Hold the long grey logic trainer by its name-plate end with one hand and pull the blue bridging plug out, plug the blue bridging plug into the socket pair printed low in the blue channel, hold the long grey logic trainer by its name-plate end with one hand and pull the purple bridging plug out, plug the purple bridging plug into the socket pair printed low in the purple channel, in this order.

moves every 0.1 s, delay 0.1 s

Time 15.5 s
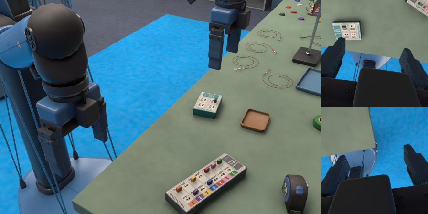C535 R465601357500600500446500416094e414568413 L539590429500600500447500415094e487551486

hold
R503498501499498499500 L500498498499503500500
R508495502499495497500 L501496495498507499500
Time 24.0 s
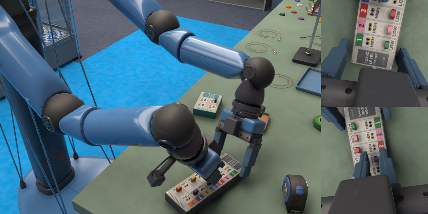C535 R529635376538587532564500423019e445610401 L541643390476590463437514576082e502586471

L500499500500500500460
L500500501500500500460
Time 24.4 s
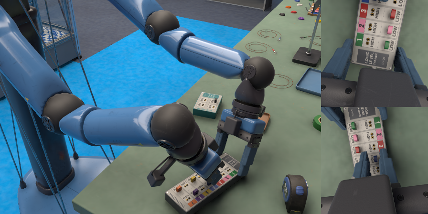C535 R529635376538587532564500423019e445610401 L541643390476590463437514576071e502586471

L499500500500500500490
L499503501500500500490
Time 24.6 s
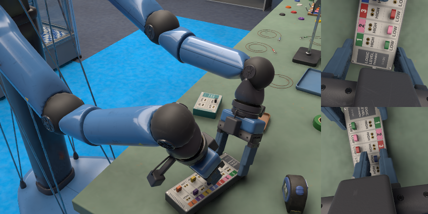C535 R529635376538587532564500423019e445610401 L541643390476590463437514576071e502586471

L499506501
L499508501
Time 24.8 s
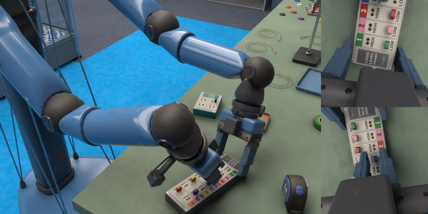C535 R529635376538587532564500423019e445610401 L541643390476589462437515576071e502586471

L499510501
hold
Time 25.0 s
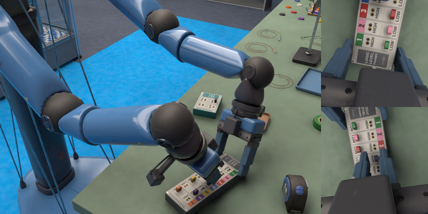C535 R528635376538587532564500423019e445610401 L541643390476589462437515576071e502585471

hold
hold
hold
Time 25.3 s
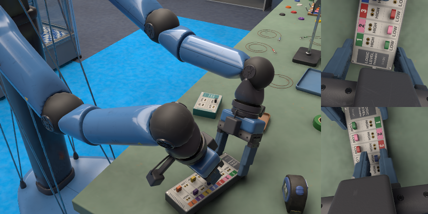C535 R528635376538587532564500423019e445610401 L541643390476589463437515576071e502585471

R502501499
hold
hold
